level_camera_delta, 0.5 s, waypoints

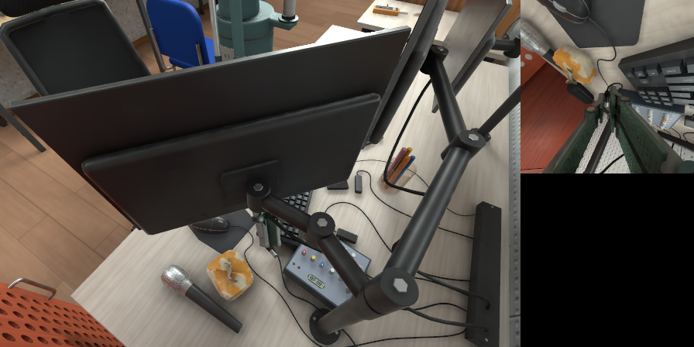R 19 597 249, 11 58 -81, 80 43 42, 10. Camera 1424, 0 80 60, 100 0 0

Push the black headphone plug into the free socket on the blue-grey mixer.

R554483502471460578490
